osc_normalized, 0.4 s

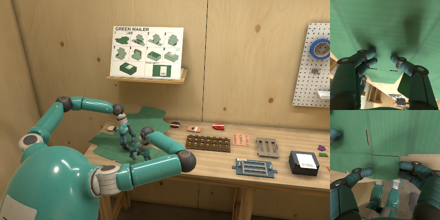R 456 -118 832, 5 33 -94, 2 -94 -33, 50, tips 0 -32 130, 12 35 131, -12 35 131. L 556 4 840, -6 -35 -93, 100 0 -7, 30, tips 0 21 143, 12 -27 144, -12 -25 146. Base. Camera -609 -905 1863, 76 44 -47, 49 -87 -2

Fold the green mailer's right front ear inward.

[0.000, -0.001, 0.030, 0.000, 0.000, 0.000, 0.46, 0.000, 0.000, 0.000, 0.000, -0.028, -0.011, 0.000, -0.033, -0.004, 0.000, 0.000, 0.000, 0.000, 0.000, 0.000, 0.47, 0.000, 0.000, 0.000, 0.000, 0.000, 0.000, 0.000, 0.000, 0.000, 0.000, 0.000, 0.000]
